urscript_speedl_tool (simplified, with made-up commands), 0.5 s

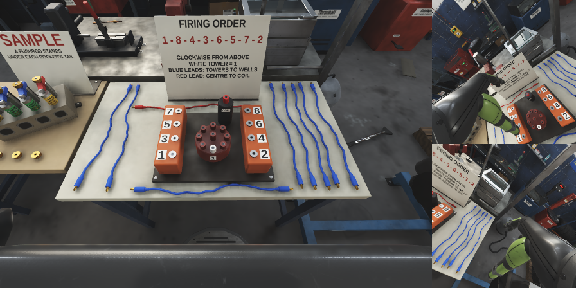R 454 107 273, 0 100 0, 0 0 100, 96, tips 15 -12 123, 24 105 124, 6 106 125, -10 40 66, -22 39 60. L 35 58 333, 0 100 0, 0 0 -100, 96, tips 15 12 123, 24 -105 124, 6 -106 125, -10 -40 77, -21 -38 76. Base. Head 0 57. Camera 1428, 0 84 54, 100 0 0

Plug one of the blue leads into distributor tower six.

right: speedl(in_tool([0.008, 0.006, 0.021, 0.02, 0.00, -0.10]), a=5)
right: rq_move(46)
right: set_thumb([0.000, 0.023, 0.002])
right: set_index([0.002, -0.031, 0.002])
right: set_middle([0.000, -0.024, 0.000])
right: set_ring([0.000, 0.000, 0.000])
right: set_little([0.000, 0.000, 0.000])
left: speedl(in_tool([-0.024, 0.001, 0.030, 0.02, 0.01, 0.10]), a=5)
left: rq_move(47)
left: set_thumb([0.000, -0.023, 0.002])
left: set_index([0.002, 0.031, 0.002])
left: set_middle([0.000, 0.024, 0.000])
left: set_ring([0.003, 0.001, -0.006])
left: set_little([-0.001, -0.001, -0.007])
set_base([0.000, 0.000, 0.000])
set_head([0.00, 0.00])
